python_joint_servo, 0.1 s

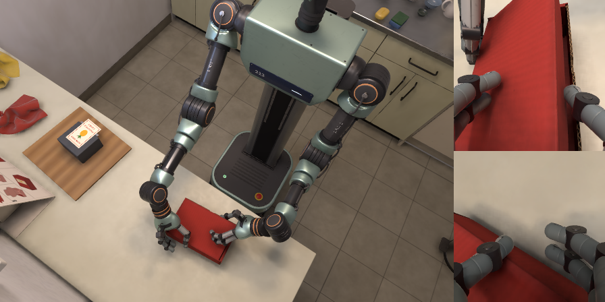R joints 41 -6 43 34 -63 54, 687 -36 69, 32 59 -74, 55 -76 -35, 30, tips 0 -24 146, 12 23 147, -12 23 147. L joints 15 -2 86 45 -81 -1, 561 54 106, 27 -72 -64, -95 -9 -29, 64, tips 0 42 146, 12 -35 146, -12 -45 146. Torso joints 783. Base. Camera 804 130 1244, -41 -16 -90, -51 85 8
right.servo_j([0.707, -0.113, 0.747, 0.590, -1.098, 0.941])
right.gripper.move(0.030)
right.move_thumb(0.000, -0.024, 0.146)
right.move_index(0.012, 0.023, 0.147)
right.move_middle(-0.012, 0.023, 0.147)
left.servo_j([0.255, -0.039, 1.496, 0.781, -1.416, -0.022])
left.gripper.move(0.064)
left.move_thumb(0.000, 0.042, 0.146)
left.move_index(0.012, -0.035, 0.146)
left.move_middle(-0.012, -0.045, 0.146)
torso.move(0.783)
base.move(0.000, 0.000, 0.000)

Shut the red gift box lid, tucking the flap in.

right.servo_j([0.708, -0.113, 0.743, 0.590, -1.097, 0.939])
right.gripper.move(0.032)
right.move_thumb(0.000, -0.027, 0.146)
right.move_index(0.012, 0.022, 0.147)
left.servo_j([0.301, -0.028, 1.423, 0.798, -1.490, 0.024])
left.gripper.move(0.069)
left.move_thumb(0.000, 0.044, 0.146)
left.move_index(0.012, -0.040, 0.146)
left.move_middle(-0.012, -0.047, 0.146)
